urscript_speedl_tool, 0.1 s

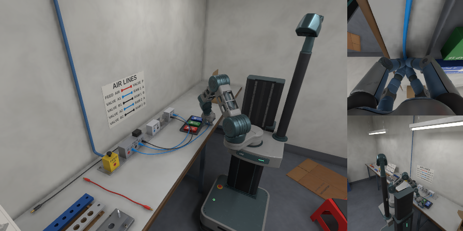R 294 794 1363, 27 83 49, -33 -40 85, 2, tips 0 -11 160, 14 0 159, 0 9 158, -6 0 158. Base. Camera 822, 0 47 88, 100 1 0

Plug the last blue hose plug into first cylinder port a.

speedl(in_tool([-0.029, 0.023, -0.053, -0.06, 0.05, -0.06]), a=5)
rq_move(255)
set_thumb([0.000, 0.000, 0.000])
set_index([0.000, 0.000, 0.000])
set_middle([0.000, 0.000, 0.000])
set_ring([0.000, 0.000, 0.000])
set_base([0.000, 0.000, 0.00])
